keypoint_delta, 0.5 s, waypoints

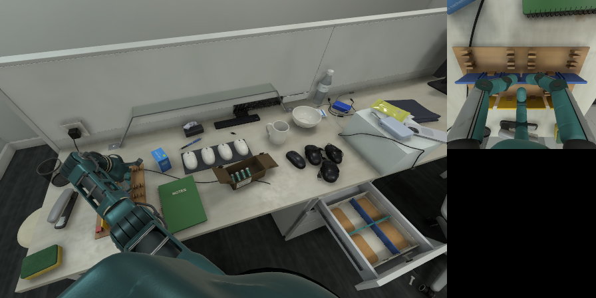R -381 658 374, 0 100 0, -20 0 -98, 19, tips 0 -18 153, 16 9 153, -16 9 153. Base. Head 41 49. Camera 1471, 0 76 65, 100 0 0

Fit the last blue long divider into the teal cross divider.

R500515499499500497501500506i500500500m500501500 B500500500
